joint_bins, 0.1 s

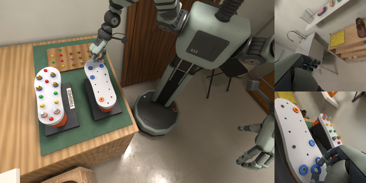R joints 140 5 -73 136 -58 12 -30, 339 -449 208, 0 0 -100, 93 -36 0, 8, tips 15 24 91, 16 52 92, 6 37 55, -8 35 49. L joints 150 21 49 97 56 -18 -17, 546 136 379, 0 0 -100, -100 0 0, 81, tips 13 10 103, 18 -89 104, 3 -89 105, -11 -90 102. Torso joints 810. Base. Camera 750 -158 737, -53 -8 -84, -38 91 15

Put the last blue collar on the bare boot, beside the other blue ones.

121 116 134 128 128 131 142 0 128 128 128 128 128 128 128 128 128 128 128 128 128 128 128 128 128 128 128 255 128 128 128 128 128 128 128 128 128 128 128 128 128 128 128 128
